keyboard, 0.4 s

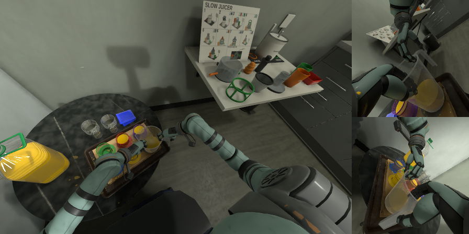R 47 591 242, -5 100 1, -100 -5 0, 45, tips 13 13 105, 18 71 105, 3 71 107. L -66 614 195, 23 94 25, -50 33 -80, 0, tips 12 -37 103, 18 -46 105, 4 -47 105. Base. Head -29 39. Camera 1172, 14 83 55, 99 -16 0

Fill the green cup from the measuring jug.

R> z21 thumb 0 -15 -1 index 0 12 0 middle 0 10 -1
